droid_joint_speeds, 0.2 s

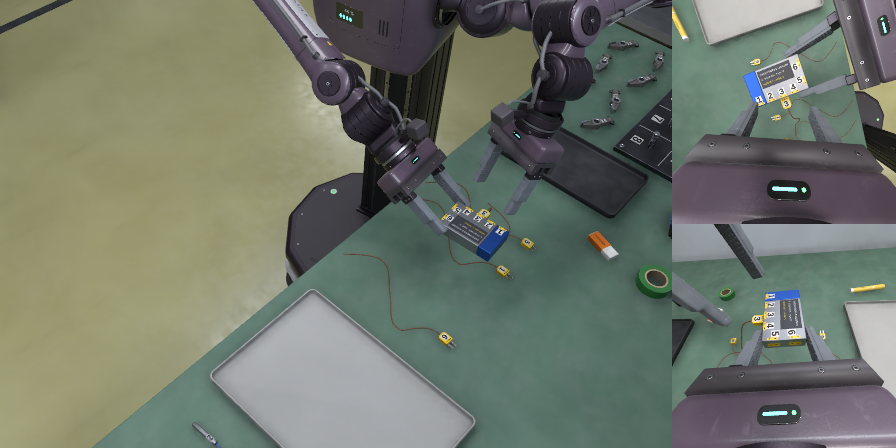R joints 116 -13 -119 78 -2 8 -58, 455 357 167, 10 85 -51, 99 -12 0, 60. L joints 29 119 -11 119 -69 31 87, 410 409 214, 35 -14 -93, -53 -84 -7, 73. Torso joints 647. Camera 1217 590 1059, -55 -33 -77, -53 85 2

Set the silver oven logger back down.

[-0.01, 0.00, -0.01, 0.01, 0.01, -0.02, -0.01, 0.65, -0.94, 0.28, 0.51, -0.39, 0.13, 0.36, -1.14, 0.16, 0.008]
